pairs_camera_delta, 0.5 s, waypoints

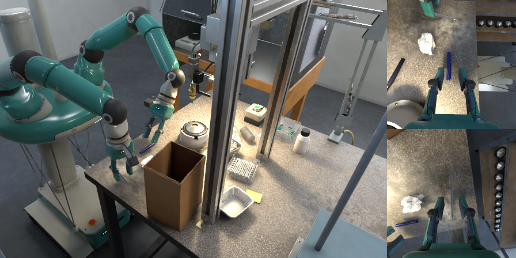R -226 140 931, -5 80 60, -78 35 -52, 33. L -159 28 1076, -39 91 10, -79 -39 47, 33. Camera 714, 4 -80 -60

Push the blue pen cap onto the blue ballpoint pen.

R: position x=-1 y=+12 z=+10 rotation rx=+0.0 ry=+0.4 rz=+0.3 | L: position x=+4 y=+15 z=+8 rotation rx=+0.0 ry=-0.4 rz=-0.3
